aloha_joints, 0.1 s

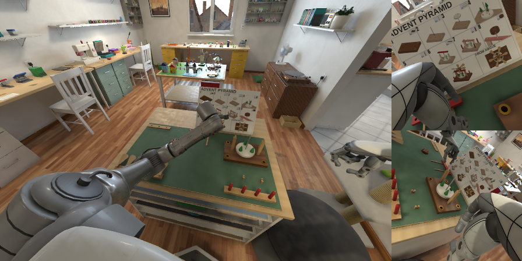R joints 75 84 -75 115 107 -45 -17, 604 -303 240, 0 0 -100, 52 85 0, 6, tips 17 35 123, 18 67 124, 7 47 80, -11 44 71. L joints 35 26 -25 102 15 -89 59, 717 210 129, 7 -18 -98, -95 -32 -1, 18, tips 15 -27 135, 16 -75 136, 7 -47 80, -11 -43 71. Torso joints 722. Base. Camera 130 38 648, 66 35 -66, 47 -88 0
[0.614, 0.453, -0.435, 1.777, 0.268, -1.552, 1.028, 0.18, 0.015, -0.027, 0.135, 0.016, -0.075, 0.136, 0.007, -0.047, 0.080, -0.011, -0.043, 0.071, 1.304, 1.472, -1.311, 2.009, 1.870, -0.779, -0.303, 0.06, 0.017, 0.035, 0.123, 0.018, 0.067, 0.124, 0.007, 0.047, 0.080, -0.011, 0.044, 0.071, 0.722, 0.000, 0.000, 0.000]

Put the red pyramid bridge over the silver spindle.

[0.712, 0.491, -0.545, 1.628, 0.216, -1.622, 0.943, 0.18, 0.014, -0.026, 0.134, 0.016, -0.075, 0.135, 0.007, -0.047, 0.080, -0.011, -0.043, 0.071, 1.304, 1.472, -1.311, 2.009, 1.871, -0.779, -0.304, 0.06, 0.017, 0.035, 0.123, 0.018, 0.066, 0.124, 0.007, 0.047, 0.080, -0.011, 0.044, 0.071, 0.722, 0.000, 0.000, 0.000]
